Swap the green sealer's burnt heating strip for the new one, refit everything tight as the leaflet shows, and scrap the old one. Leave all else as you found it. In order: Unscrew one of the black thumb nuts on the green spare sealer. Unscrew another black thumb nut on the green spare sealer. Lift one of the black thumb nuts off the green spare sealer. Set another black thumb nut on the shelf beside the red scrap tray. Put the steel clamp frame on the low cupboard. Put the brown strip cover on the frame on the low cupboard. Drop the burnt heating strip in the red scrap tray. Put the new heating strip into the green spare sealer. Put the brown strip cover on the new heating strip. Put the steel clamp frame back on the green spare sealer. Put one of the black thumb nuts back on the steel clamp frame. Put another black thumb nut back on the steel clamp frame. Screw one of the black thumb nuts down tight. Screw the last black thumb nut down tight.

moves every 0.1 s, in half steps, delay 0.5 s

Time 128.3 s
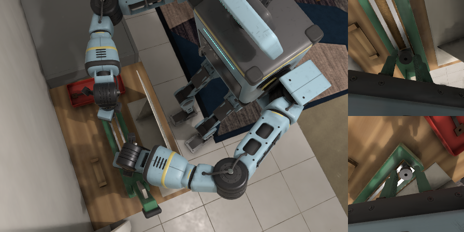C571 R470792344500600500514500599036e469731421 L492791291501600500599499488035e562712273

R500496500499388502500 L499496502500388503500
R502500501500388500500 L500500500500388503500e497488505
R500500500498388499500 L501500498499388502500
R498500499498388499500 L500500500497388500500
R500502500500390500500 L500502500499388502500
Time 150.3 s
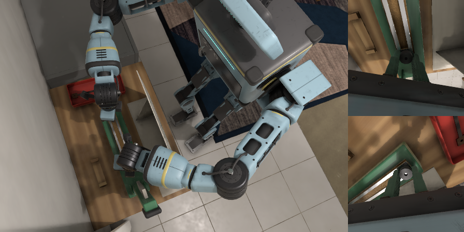C571 R470792344500600500517500599026e469731421 L492792291499600499599501484025e562712272

L500500500498504499500
R500500500500502500511 L500500500498504499511
hold
hold
hold
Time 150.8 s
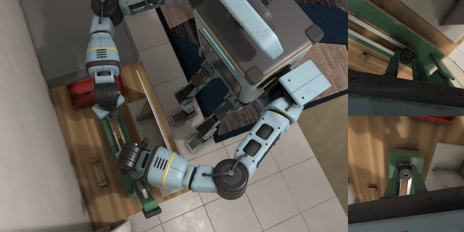C571 R470792344500600500577500564026e469733421 L492792291500600500565500424025e563714272

R500500500500494500500 L500500500500494500500
R500500500500460500500e498488499 L500500500500458500500e498492503
R500500500500422500500 L500500500499420502500
R500498500500402500500 L500500500499404502500
R502500501500400500500 L502502501499402502500
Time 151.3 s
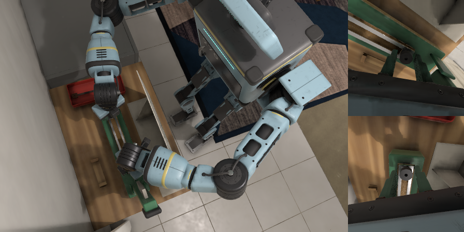C571 R470792344500600500577500563036e469733421 L492792291500600500564500423036e562714272

R500500500499400502500 L500500500499400502500
R500500500497400500500 L500500500499400502500e499490502
R500500500498400499500 L500500500499400502500
R500500500500408500500 L499498502499406502500
R500500500499442502500 L500500500499440502500
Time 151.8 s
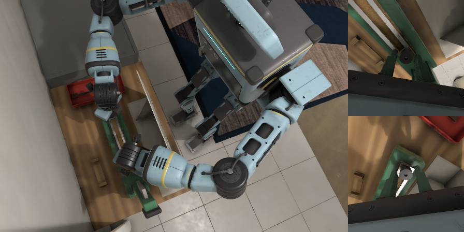C571 R470792344500600500539500592036e469731421 L492792291500600500592499462036e562713273

R500500500500478500500
R500500500
R501500498500500500464 L500500500500500500464
R500500500
R500500500
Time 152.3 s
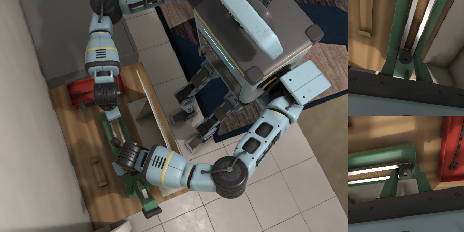C571 R470792344500600500451500587036e469729421 L492792291501600500586499550036e561711273

hold
R500500500500508500500 L500500500500508500500
R500500500500548500500 L500500500501548498500
R500500500500590500500 L500500500501590498500
R500500500500610500500e499502502 L500500500501610498500
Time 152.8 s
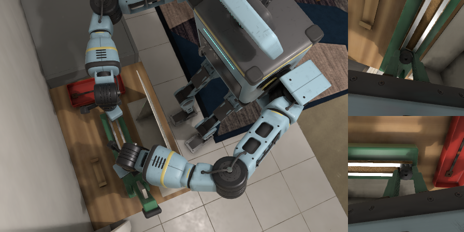C571 R470792344500600500443500582026e469729421 L492792291500600499581500559025e561711273

R499500502501612498500 L502500501501612498500e500500500
R499500502501614498500 L500500503502616497500
R497500500503608500500 L500500503502608497500
R500500500502570501500 L502500501501568498500
R500500500500528500500
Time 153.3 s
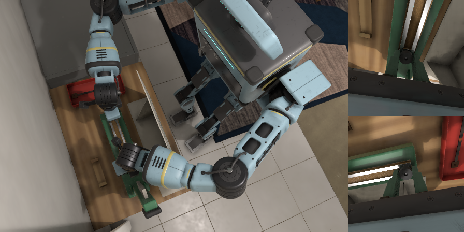C571 R470792344500600500473500596026e469730421 L492792291500600499596500529026e562712273

hold
hold
R500500500500502500518 L500500500498502499518
hold
hold
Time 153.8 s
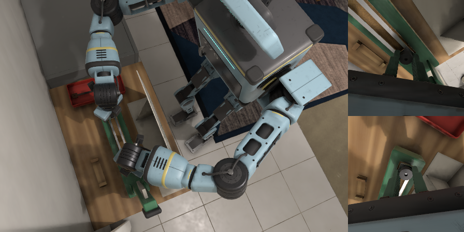C571 R470792344500600500558500582026e469731421 L492792291500600500582500443026e562713272

hold
R500480500 L500478500
R499442502 L497442500
R495410504 L493412503
R490402508 L491402506
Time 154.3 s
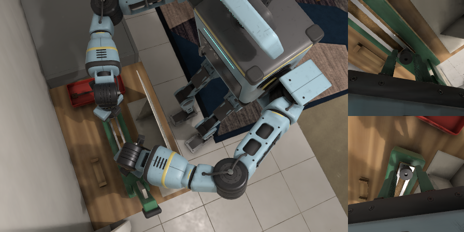C571 R470792344500600500560500580044e469731421 L492792291500600499581500441042e562713272

R485400511 L486400510
R482398512 L482396512e490446518
R486420510 L486418510
R494462505 L494462505
L498494499
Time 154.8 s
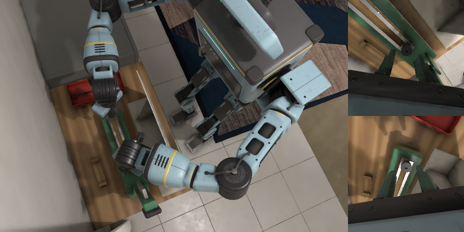C571 R469781345500600500560500580044e468726422 L491781291500600499581499441043e563708272

R500500497502500501500
hold
hold
hold
hold
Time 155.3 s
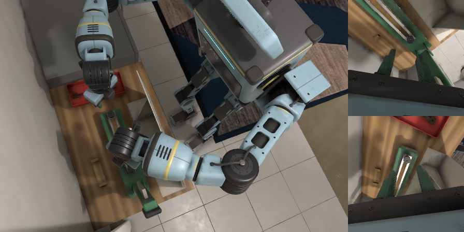C571 R466760347500600500560500580044e467716423 L488759294500600499581499441043e562697275

hold
hold
hold
hold
hold
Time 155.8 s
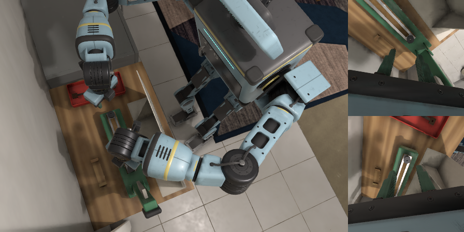C571 R466760347500600500560500580044e467716423 L488759293500600499581499441043e562697275

hold
hold
hold
hold
hold
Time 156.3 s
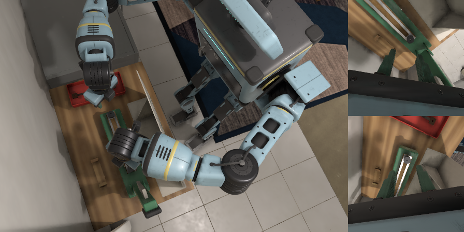C571 R466760347500600500560500580044e467716423 L488759293500600499581499441043e562697275

done
